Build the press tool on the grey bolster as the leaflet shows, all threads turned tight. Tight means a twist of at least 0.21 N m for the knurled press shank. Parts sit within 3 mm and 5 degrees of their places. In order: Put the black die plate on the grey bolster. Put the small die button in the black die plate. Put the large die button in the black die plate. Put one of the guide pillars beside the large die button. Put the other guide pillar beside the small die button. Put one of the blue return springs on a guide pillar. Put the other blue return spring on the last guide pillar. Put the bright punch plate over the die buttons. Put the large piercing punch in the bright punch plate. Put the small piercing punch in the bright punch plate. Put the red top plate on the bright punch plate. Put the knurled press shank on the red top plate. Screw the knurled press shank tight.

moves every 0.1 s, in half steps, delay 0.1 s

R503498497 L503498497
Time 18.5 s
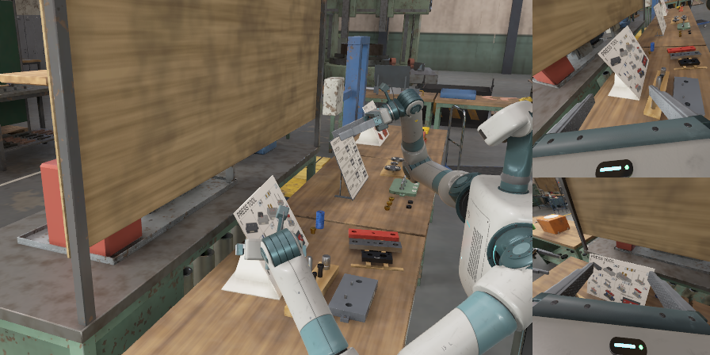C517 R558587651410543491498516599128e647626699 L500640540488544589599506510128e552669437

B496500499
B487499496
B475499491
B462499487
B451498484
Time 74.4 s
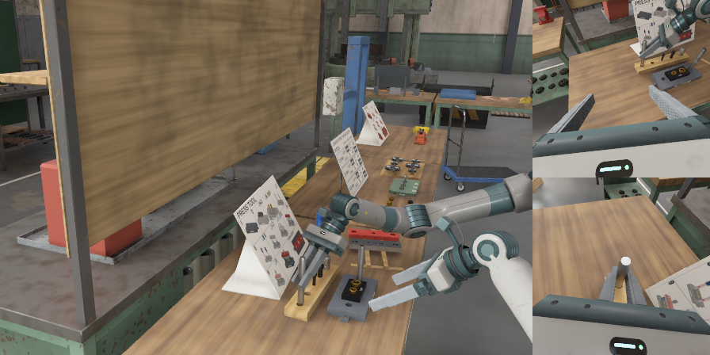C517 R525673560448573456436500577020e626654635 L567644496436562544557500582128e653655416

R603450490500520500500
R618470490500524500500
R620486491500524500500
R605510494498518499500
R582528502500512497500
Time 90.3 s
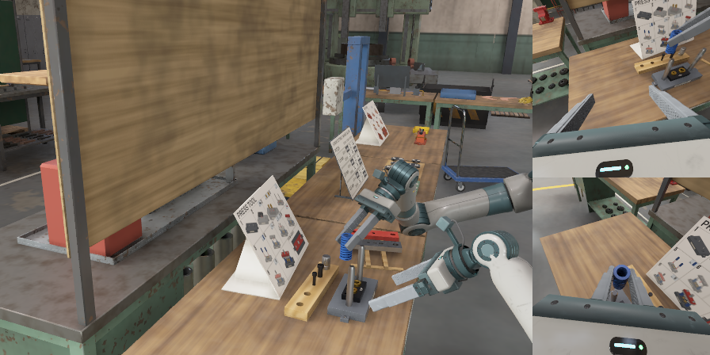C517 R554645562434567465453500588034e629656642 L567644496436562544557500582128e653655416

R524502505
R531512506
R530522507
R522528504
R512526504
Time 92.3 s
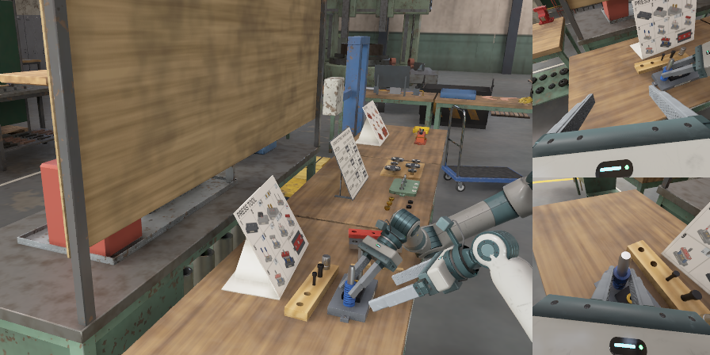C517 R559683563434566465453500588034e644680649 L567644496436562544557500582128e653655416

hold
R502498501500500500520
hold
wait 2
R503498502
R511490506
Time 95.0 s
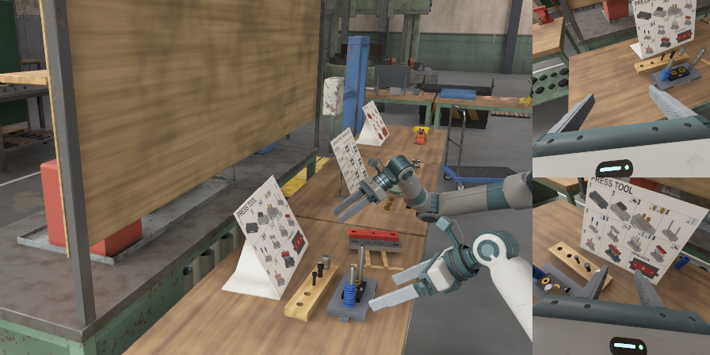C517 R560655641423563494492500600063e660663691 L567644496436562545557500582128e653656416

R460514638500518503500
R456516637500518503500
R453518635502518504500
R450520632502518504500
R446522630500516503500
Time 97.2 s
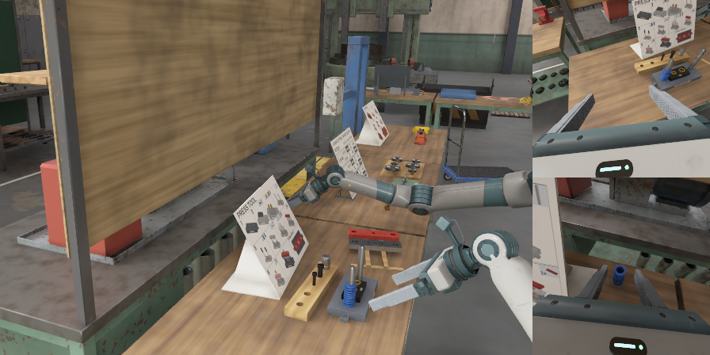C517 R514676709423560519524500597063e649654686 L567644496436562544557500582128e653656416

R501498498
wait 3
R498504499
R492514501
R482530504
R472544507
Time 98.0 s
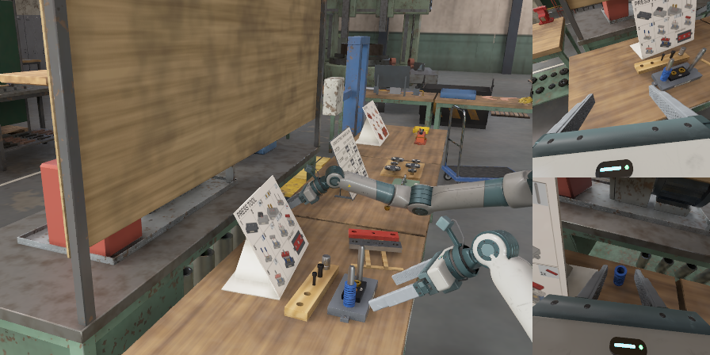C517 R513677709422560519524500597063e648654685 L567643496436562544557500582128e653656416

R470548507
R470546507
R478538506
R485526504
R495514504
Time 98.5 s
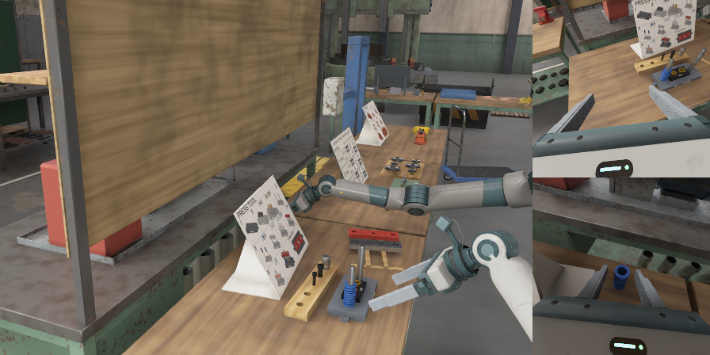C517 R506687710423560519524500597063e642651678 L567644496436562544557500582128e653656416

hold
hold
hold
R504498501500500500460
R503498500500500500460
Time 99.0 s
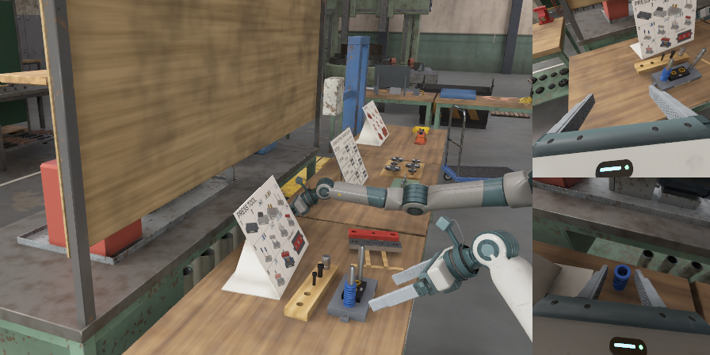C517 R505689711422560519524500597063e640650676 L567644496436562544557500582128e653656416

R503496500500500500460
R503496500500500500490
R503496500499500502490
R504496501499500502490
hold
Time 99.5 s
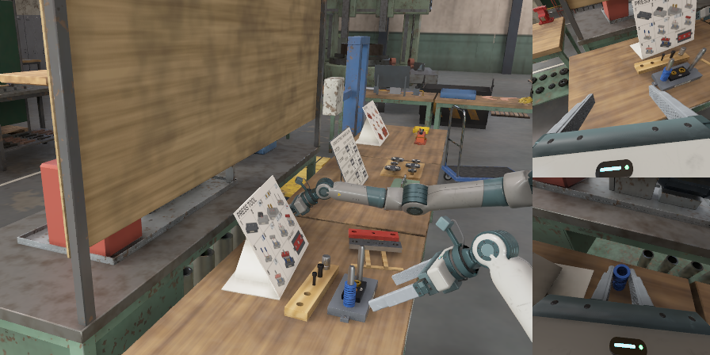C517 R505689711422560519524500597034e640650676 L567644496436562544557500582128e653656416

hold
hold
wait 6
R506484499
R506468499
R504440498500496500500
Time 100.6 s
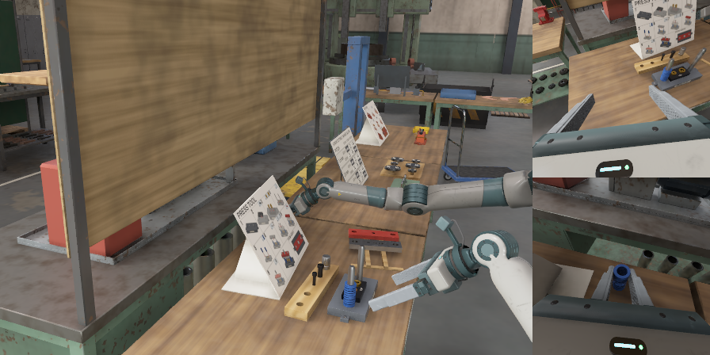C517 R505688711422560519524501597034e640650676 L567644496436562544557500582128e653656416

R505414496500492500500
R509386492500486500500
R514370488500484500500
R519360485500480500500
R524360478500480500500e501450518
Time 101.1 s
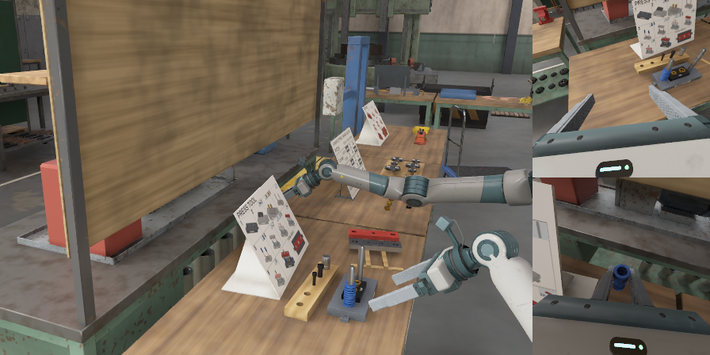C517 R506668710421560513517500599034e641643681 L567644496436562544557500582128e653655416

R531360473499478502500
R537364465499478502500
R544368458499478502500
R552374452500478500500
R559380442500478500500
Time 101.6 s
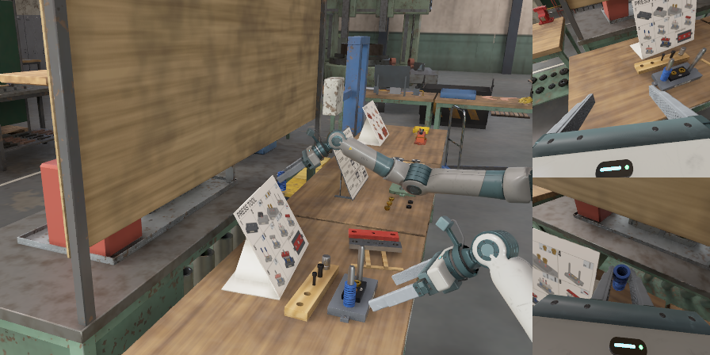C517 R513639703420560501501500600034e644634687 L567644496436562544557500582128e653655416

R565388434500478500500
R568396424500478500500
R573406417500478500500
R576414407498478499500
R579424402498478499500e505492506
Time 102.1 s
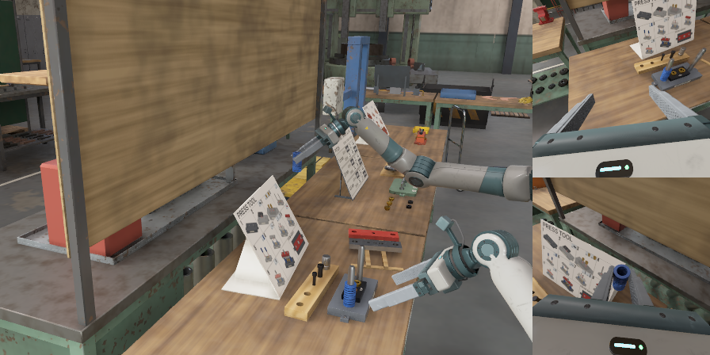C517 R527616687421560489485500599034e648628693 L567644496436562544557500582128e653655416

R580434395498478499500
R579442389498478499500
R579452387498478499500
R578458381498476499500
R578468378500476500500
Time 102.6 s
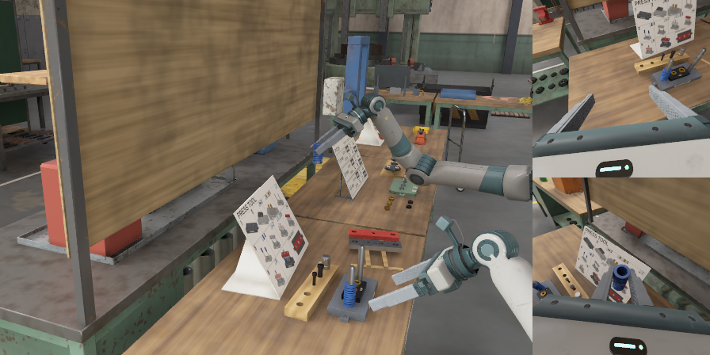C517 R544603665424560476470500595034e649627695 L567644496436562544557500582128e653655416

R574476376500478500500
R572484372498478499500
R568492368498478499500e476514472
R563502367498478499500e473516467
R559512366498478499500e471522463
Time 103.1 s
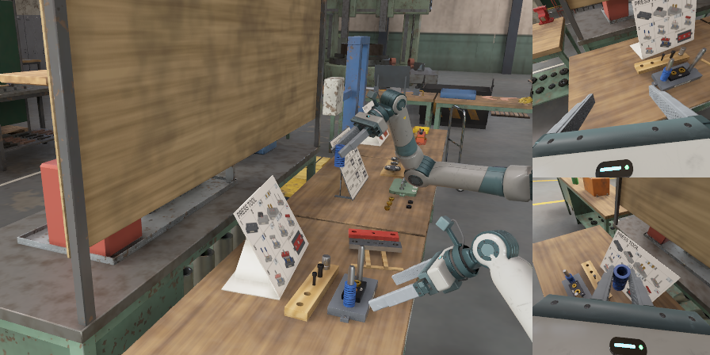C517 R560600635429560463454500589034e646628691 L567644496436562544557500582128e653656416

R553524367498478499500e472528461
R548538368498476499500e471538455
R537558375498478499500
R527576385500478500500
R515594404499478502500
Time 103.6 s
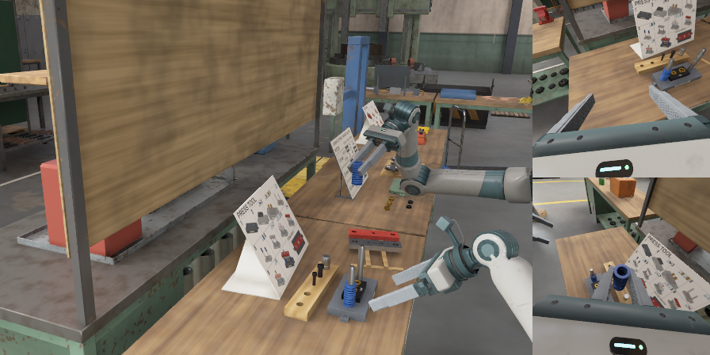C517 R569608609435560453442500581034e641633684 L567644496436562544557500582128e653655416

R508610423499478502500
R502622448498478499500
R500624467498480499500
R501612483498486499500
R500594493500492500500e532574497
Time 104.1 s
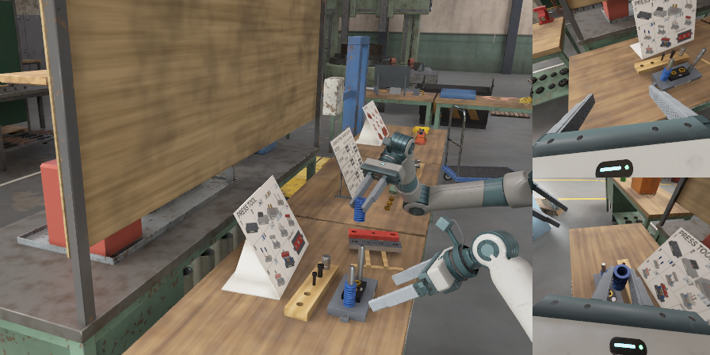C517 R569633595444560444430501571034e643651679 L567644496436562544557500582128e653655416

R504566498
R504544501
hold
R503508502
R503500502
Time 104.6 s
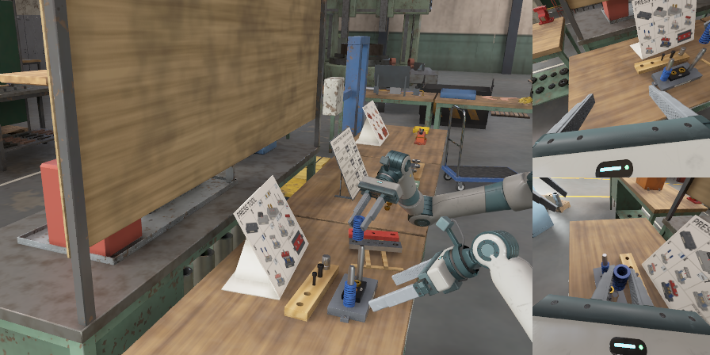C517 R569645594445560442428500569034e648662679 L567644496436562544557500582128e653656416

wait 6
R502498504
hold
hold
hold
R511498506499500502500
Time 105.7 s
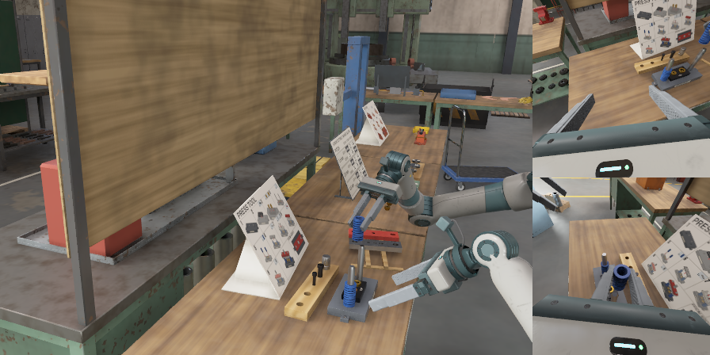C517 R569645595445560442428500569034e648663679 L567644496436562544557500582128e653656416

R520502510
R528514513
R529524515
R520530510
R511526506
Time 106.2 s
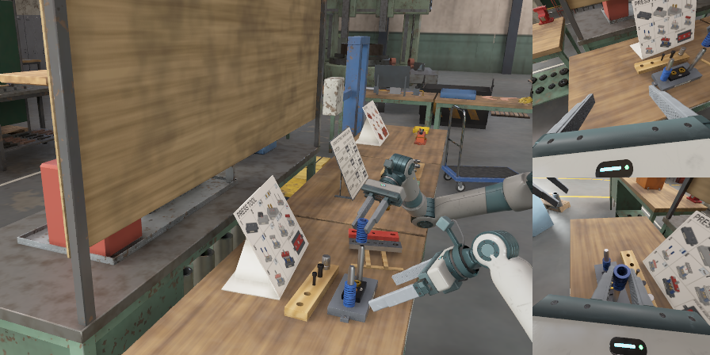C517 R573648597444560442428500569034e652665681 L567644496436562545557500582128e653656416

R505528504
R503528502
R503542502
R503558502
R503574502
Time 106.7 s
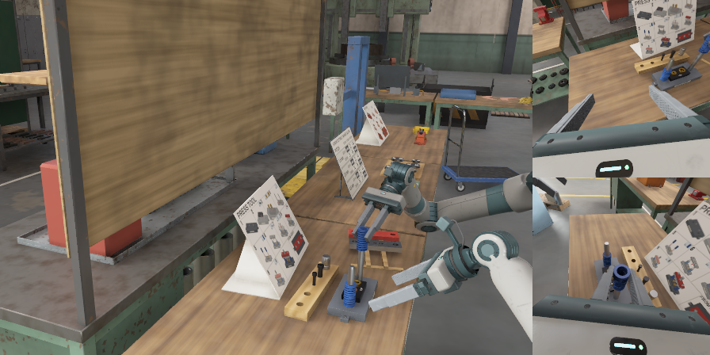C517 R573656597445560442428500569034e656670682 L567644496436562544557500582128e653656416

R502582501
R503586500
R502586501
R503578502
R503564502
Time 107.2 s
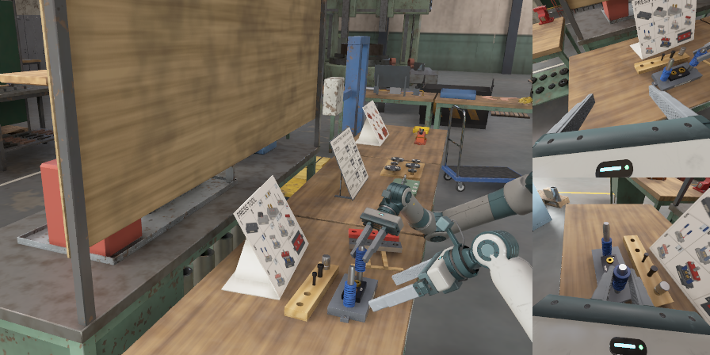C517 R573674597445560442428500569034e664680682 L567644496436562544557500582128e653656416

R503546502
R503530502
R503514502
hold
hold
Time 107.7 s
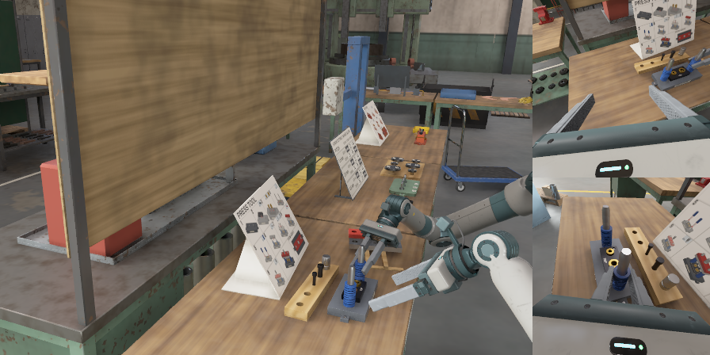C517 R573683597444560442428500569034e669685682 L567644496436562544557500582128e653656416

R502500501500500500520
hold
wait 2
R503496502
R508490506
R515480514
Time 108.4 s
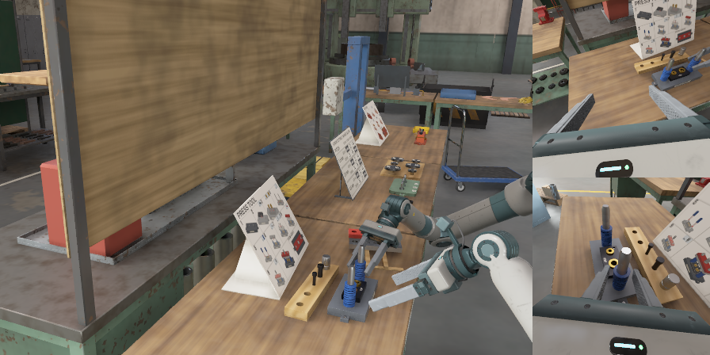C517 R573683597445560442428500569054e669685682 L567644496436562544557500582128e653656416

R525464527
R537450538
R551440546500506497500
R560438553501514496506
R566450568502528494500
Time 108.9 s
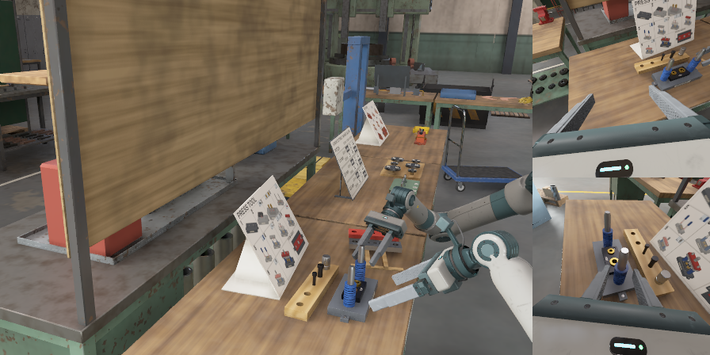C517 R579676603444560443429500570054e672681687 L567644496436562545557500582128e653656416

R568468582502538494508e549488542
R563484596503544492500
R556494605503546492507
R544500614503548490500
R535504619503548490507
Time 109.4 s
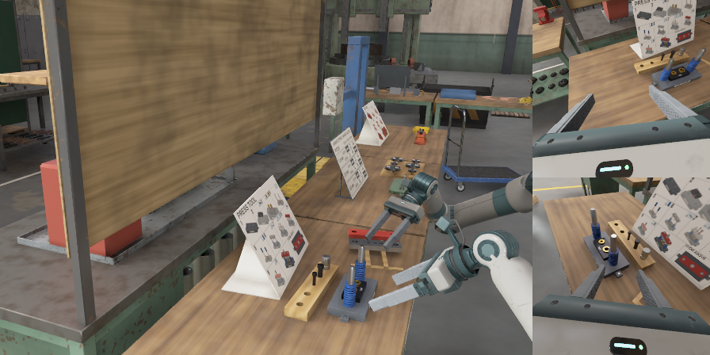C517 R593669623433564463453502588074e685677699 L567643496436562545557500582128e653656416

R527506626503548490500
R525508629504548491503
R526510631504548491500
R530516629504548491500
R533520625503548492500
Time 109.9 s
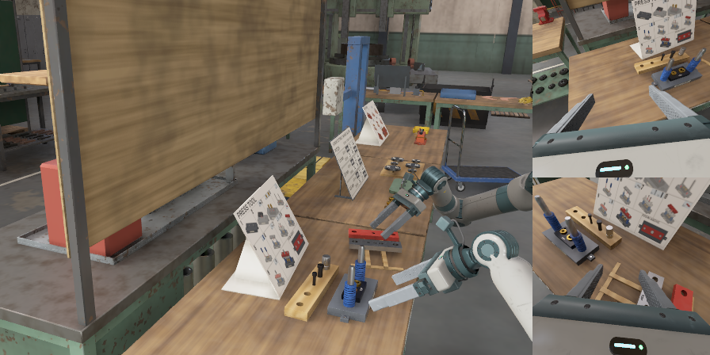C517 R599670647429569486483502599084e694673706 L567644496436562545557500582128e653656416

R536530615503544492500
R537540583503534492500
R534546548504522495500
R520544520
R507534508
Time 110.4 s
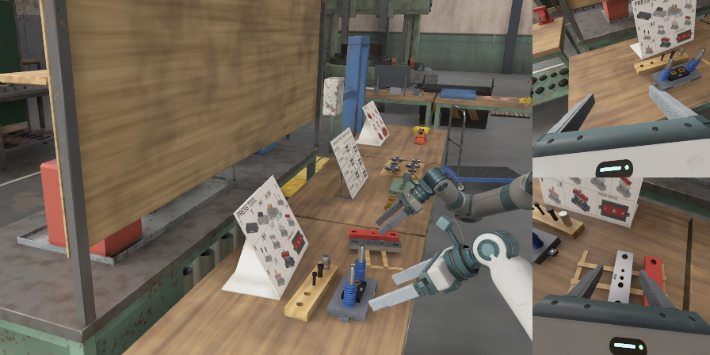C517 R606678669432573508512501599084e707671711 L567643496436562544557500582128e653656416

R499520502500502500500
hold
hold
hold
hold
hold
